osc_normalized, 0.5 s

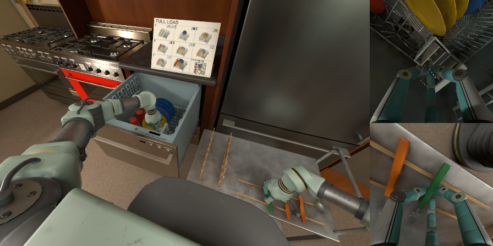R 412 -288 183, 0 0 -100, 0 100 0, 19, tips 0 -20 147, 12 7 147, -16 9 147. L 569 386 245, 7 -3 -100, 96 -27 7, 6, tips 0 12 147, 8 -6 146, -9 -6 146. Base. Head 20 48. Camera 100 27 919, 63 23 -74, 34 -94 0

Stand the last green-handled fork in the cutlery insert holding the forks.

[0.001, 0.008, 0.088, 0.007, -0.017, 0.021, 1.00, 0.000, 0.070, -0.030, -0.059, -0.037, -0.045, 0.077, -0.044, -0.043, 0.001, -0.001, 0.136, 0.000, 0.000, 0.000, 0.82, 0.000, 0.012, -0.003, 0.020, -0.008, 0.005, -0.020, -0.005, -0.001, 0.000, 0.000, 0.000, 0.000, 0.000]
